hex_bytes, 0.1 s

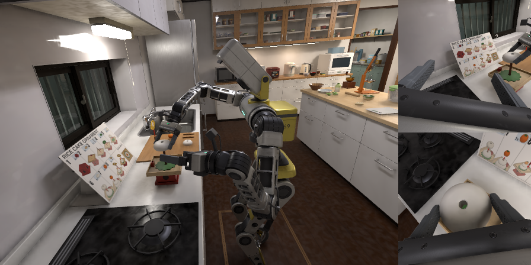R -214 420 890, -42 72 -55, -79 0 61, 94. L -96 305 555, -87 7 49, 48 37 80, 110. Base. Camera 622, -3 38 92, 100 7 0

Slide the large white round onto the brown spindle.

7A87FE8578008008003D5800800800800800800000800800800
